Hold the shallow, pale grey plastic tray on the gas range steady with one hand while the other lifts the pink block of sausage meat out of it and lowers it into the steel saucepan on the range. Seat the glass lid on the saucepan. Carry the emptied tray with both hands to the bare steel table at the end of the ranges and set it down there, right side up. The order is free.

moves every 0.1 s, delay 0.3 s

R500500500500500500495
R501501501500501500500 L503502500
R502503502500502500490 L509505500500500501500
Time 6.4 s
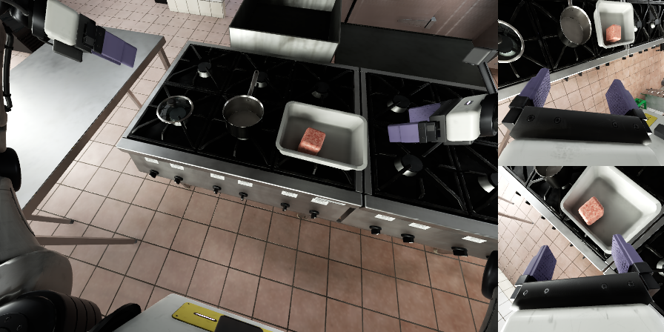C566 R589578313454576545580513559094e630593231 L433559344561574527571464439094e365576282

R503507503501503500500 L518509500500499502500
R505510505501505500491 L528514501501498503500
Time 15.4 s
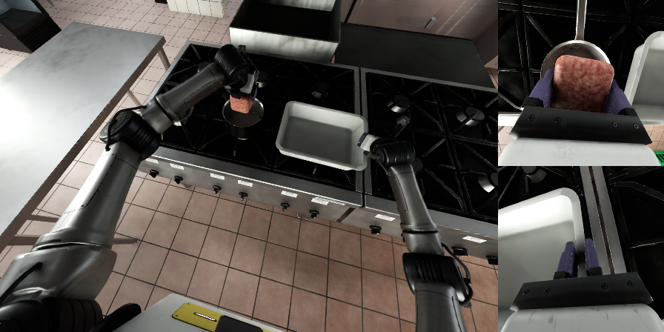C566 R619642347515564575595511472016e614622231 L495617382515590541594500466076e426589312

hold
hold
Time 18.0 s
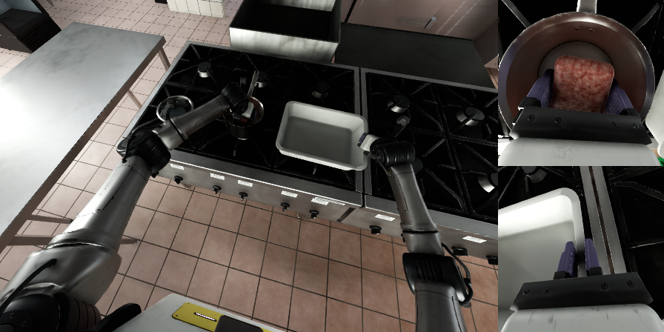C566 R619642347515564575595511472016e614622231 L495646382515590542594500466085e428602308

hold
hold
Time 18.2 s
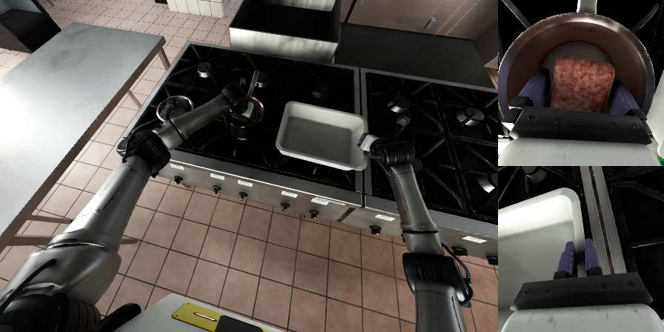C566 R619642347515564575595511472016e614622231 L495646382515590541594500466094e428602308

L500494500
L500485500
L499473500
L498465500
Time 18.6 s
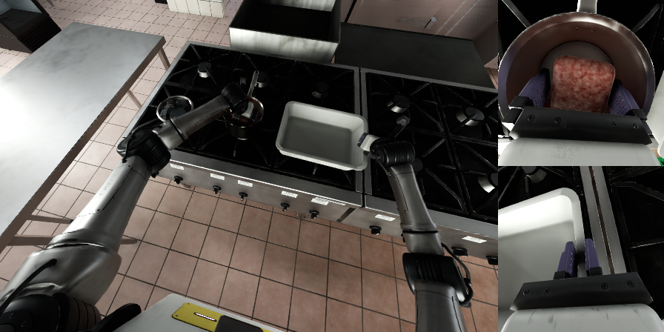C566 R619642347515564575595511472016e614622231 L495646382515590541594500466094e428602308

L493460501501499500500
L485462502503498500500
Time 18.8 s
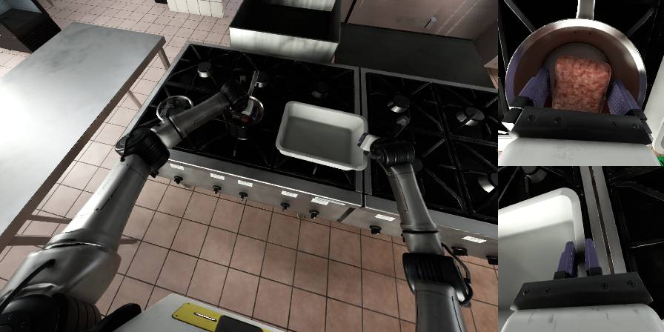C566 R619642347515564575595511472016e614622231 L495643382515590541594500466094e427601309

L472471503506496499500
L461481504508494499500
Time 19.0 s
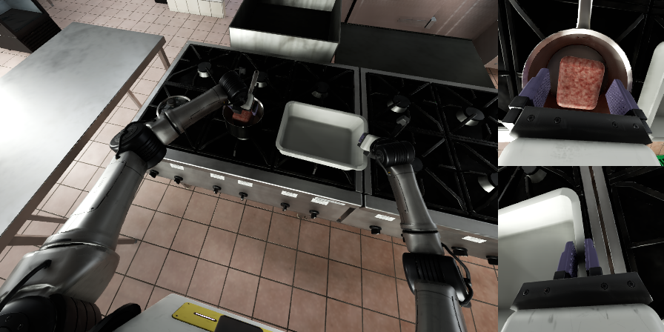C566 R619642347515564575595511472016e614622231 L495634382515590542594500466094e426598310

R500500500 L451490504509493498500
L446496505510493498495
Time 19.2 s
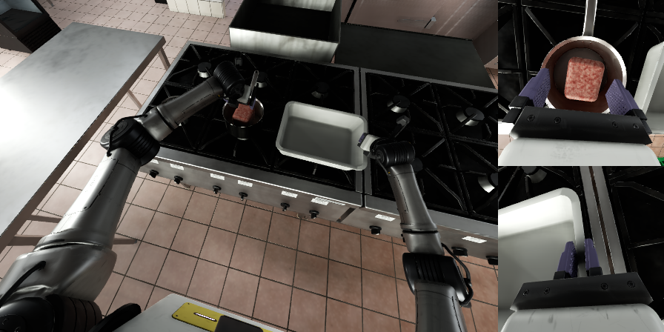C566 R619642347515564575595511472016e614622231 L492627382514589544595501467094e423595310

L443501505511492499500
L444501505511492498487
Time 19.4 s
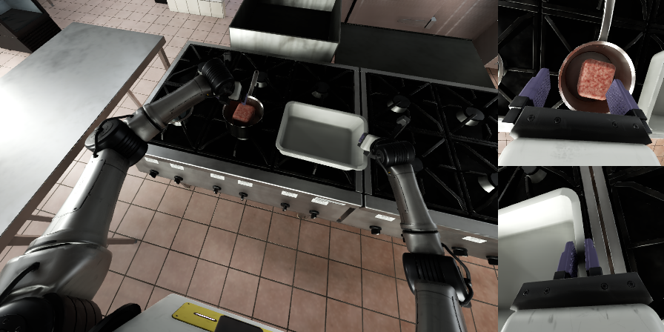C566 R619642347515564575595511472016e614622231 L484623383513586549596502472094e415594309

L444503505511492498500
L444506505510493499485
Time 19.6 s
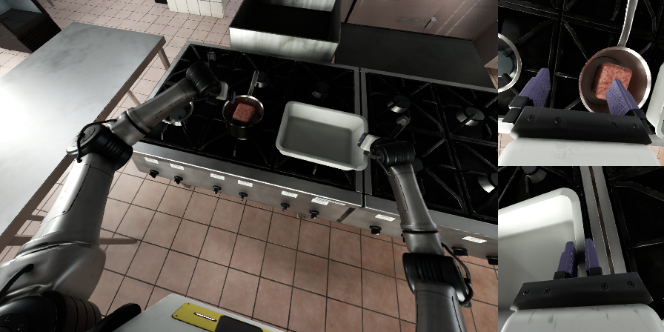C566 R619642347515564575595511472016e615622231 L469622384511581558598502479094e405594306

L444509505510493499500
L445511505509493499492
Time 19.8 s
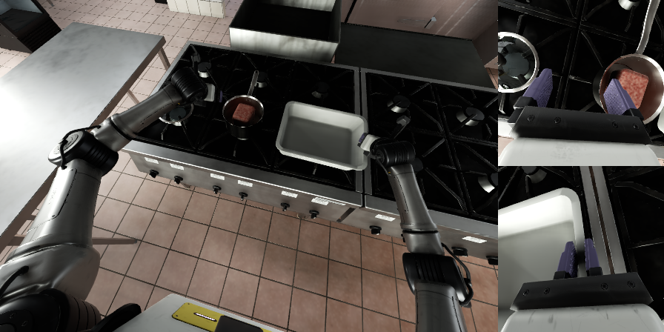C566 R619642347515564575595511472016e614622231 L460622385509577564599503483087e395595301

L445512504509493499500
L446512504509494498500
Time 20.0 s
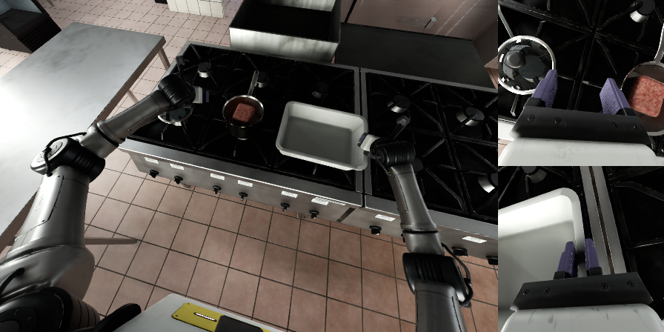C566 R619642347515564575595511472016e615622231 L445624386505570571599503490072e387596296

L451512504508494498500
L459510504507495499500
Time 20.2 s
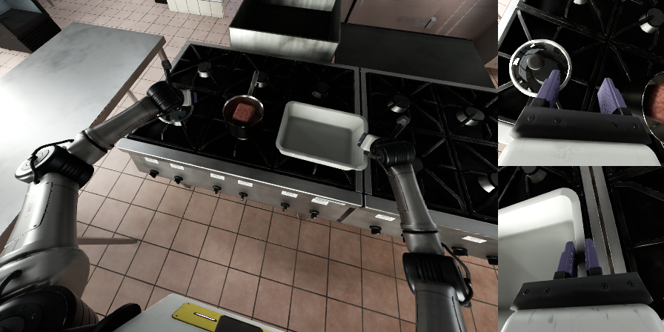C566 R619642347515564575595511472016e615622231 L433626387502565576600502496064e381596291

L471507502505496500500
L480504501503498500500
